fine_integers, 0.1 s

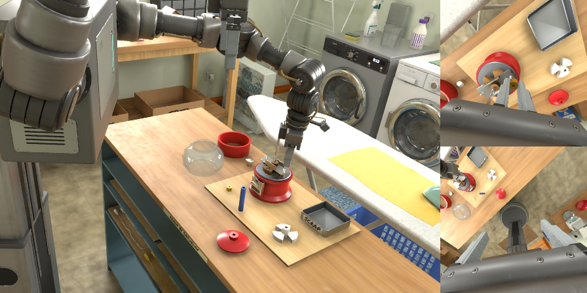R 379 -77 579, 0 0 -100, 0 -100 0, 110. L 632 222 158, -5 1 -100, -27 -96 0, 17. Base. Camera 283 -896 828, 11 87 -49, 99 -7 8
37893,-7681,57930,31411,-11,-1,11000,63210,22153,15824,-31080,4303,849,1700,0,0,0

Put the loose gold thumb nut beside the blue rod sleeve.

37932,-7734,57914,31416,-10,-2,11000,63415,20317,16004,-30785,5919,847,1246,-10,1,2
